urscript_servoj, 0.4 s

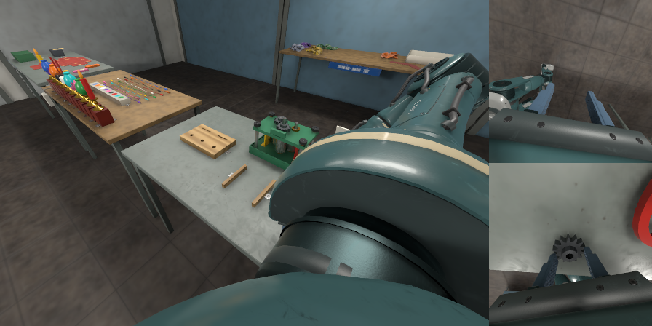R joints 38 105 -96 130 82 -40 84, 132 -368 831, -15 26 -95, -89 -46 2, 50. L joints 86 88 -56 124 107 -115 -49, 299 381 1149, 0 1 -100, 100 2 0, 60. Torso joints 444. Base. Head -52 41. Camera 82 -66 1380, 47 -59 -66, -78 -62 0
servoj([0.6706, 1.8266, -1.6833, 2.2717, 1.4225, -0.7059, 1.4622]) # right
rq_move(139) # right
servoj([1.5003, 1.5310, -0.9853, 2.1630, 1.8671, -2.0048, -0.8565]) # left
rq_move(115) # left
set_torso([0.444])
set_base([0.000, 0.000, 0.0000])
set_head([-0.8999, 0.7207])

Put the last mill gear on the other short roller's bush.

servoj([0.6693, 1.8260, -1.6829, 2.2773, 1.4079, -0.7045, 1.4770]) # right
rq_move(232) # right
set_base([0.000, 0.000, 0.0001])
